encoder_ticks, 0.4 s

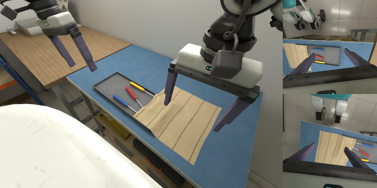R joints 108 4 -84 91 -72 96 -91, 369 54 962, 0 0 -100, 0 100 0, 128. L joints 53 103 -32 106 114 -101 17, 319 473 977, 9 -18 -98, -9 98 -19, 128. Torso joints 259. Base. Camera 135 48 1230, 56 41 -72, 60 -80 0
3278,2094,1087,3086,1232,3141,1013,128,2653,3216,1680,3251,3340,894,2245,128,259,0,0,2048

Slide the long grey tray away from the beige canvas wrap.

3279,2094,1087,3086,1233,3142,1013,128,2801,3105,1507,3164,3249,882,2194,128,259,0,0,2048
